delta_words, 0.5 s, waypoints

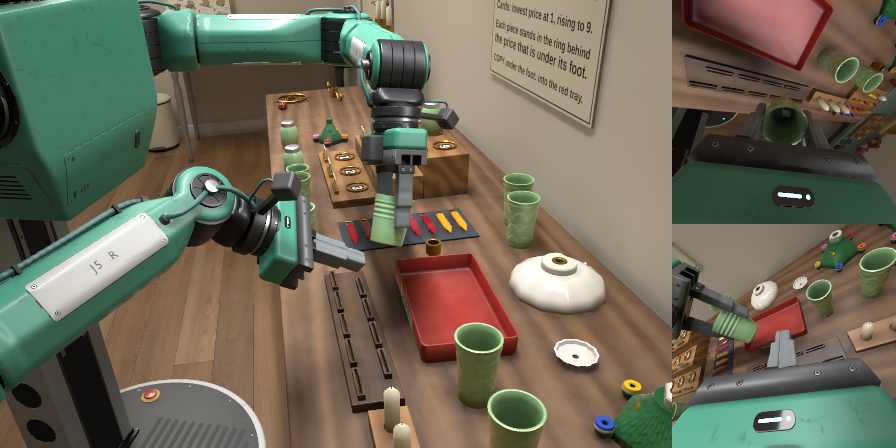R -2 365 612, 82 52 24, 5 36 -93, 0. L 57 360 714, -8 93 -37, 32 -33 -89, 53. Base. Camera 1313, -3 46 89, 100 6 0

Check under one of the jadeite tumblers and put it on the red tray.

R right 0 L right 81 down 52 near 20 tipaway 23 ccw 23 tipright 7 close 11 B500500500
